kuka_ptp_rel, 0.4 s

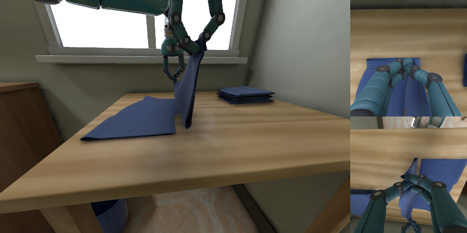R joints 135 36 -75 95 105 -97 -25, 443 40 946, 5 -8 -100, -41 91 -9, 0, tips 0 -5 141, 12 6 144, -12 7 144. L joints 116 48 -72 67 -101 84 -30, 703 146 869, 29 3 -96, 25 -97 4, 0, tips 0 -2 142, 12 0 145, -12 3 144. Torso joints 351. Base. Head 13 23. Camera 181 21 908, 90 21 -38, 23 -97 0

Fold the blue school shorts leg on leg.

R: PTP_REL {A1 -0.08, A2 0.31, A3 0.06, A4 0.33, A5 0.01, A6 0.00, A7 0.02}
R: GRIP(0.5)
L: PTP_REL {A1 0.03, A2 -0.07, A3 -0.02, A4 -0.05, A5 -0.02, A6 0.02, A7 0.01}
